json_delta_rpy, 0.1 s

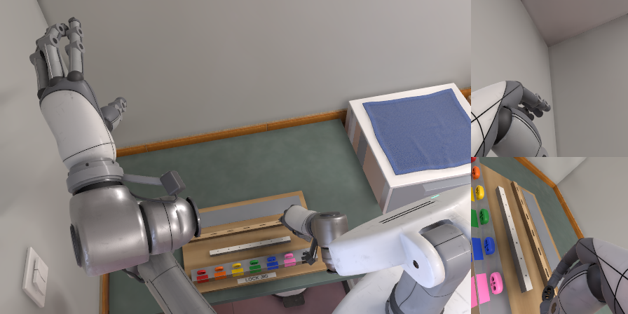R 463 -220 63, 11 -24 -96, 99 13 8, 9, tips 17 33 122, 18 68 124, 7 48 71, -11 45 63. L 504 147 852, 77 -62 -17, -35 -19 -92, 104, tips 9 10 133, 25 -112 135, 6 -113 135, -11 -113 131. Base. Camera -7 313 1235, 52 -39 -76, -66 -75 -8

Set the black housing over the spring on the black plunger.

{"right": {"position": {"x": -8.7, "y": 2.8, "z": 0.1}, "rotation": {"roll": -6.4, "pitch": -2.4, "yaw": 7.9}, "grip": 0.00}}
